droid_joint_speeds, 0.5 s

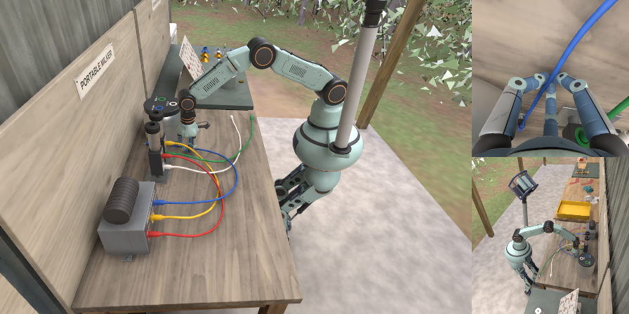R joints -22 55 69 -3 50 -66, 566 240 837, 0 0 -100, 0 100 0, 1, tips 0 -10 147, 6 4 148, -6 5 148. Torso joints 288. Base. Camera 215 1187 1607, 10 -77 -63, -98 -20 8

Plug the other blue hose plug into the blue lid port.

[-0.02, -0.16, 0.20, 0.00, -0.04, 0.02, 0.95, 0.000, 0.011, -0.007, -0.012, -0.006, -0.011, 0.012, -0.005, -0.010, 0.000, 0.000, 0.000, 0.000]
